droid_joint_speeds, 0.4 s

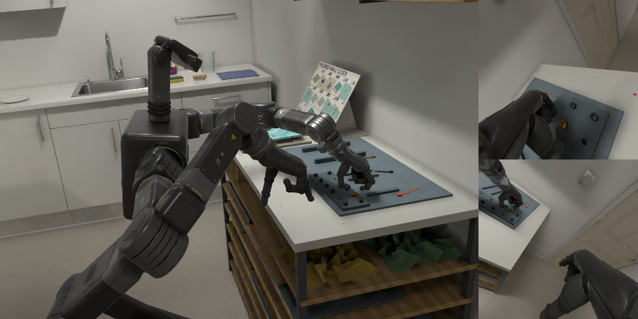R joints 129 90 -82 135 93 -92 45, 340 -339 185, 0 1 -100, 100 0 0, 65, tips 15 -9 124, 15 99 126, 7 44 74, -10 40 66, -21 39 60. L joints 95 16 -85 82 60 -68 49, 600 -27 33, 0 0 -100, -93 37 0, 14, tips 17 -26 106, 17 -67 107, 6 -43 74, -10 -40 66, -21 -39 60. Torso joints 208. Base. Camera 181 -1267 645, 6 93 -36, 99 -9 -7

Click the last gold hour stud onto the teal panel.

[0.00, 0.00, 0.00, 0.00, 0.00, 0.00, 0.00, 0.33, 0.000, 0.000, 0.000, 0.000, 0.000, 0.000, 0.000, 0.000, 0.000, 0.000, 0.000, 0.000, 0.000, 0.000, 0.000, 0.00, 0.01, 0.00, 0.02, 0.00, 0.00, 0.00, 0.86, 0.000, 0.000, 0.000, 0.000, 0.000, 0.000, 0.000, 0.000, 0.000, 0.000, 0.000, 0.000, 0.000, 0.000, 0.000, 0.000, 0.000, 0.000, 0.000]
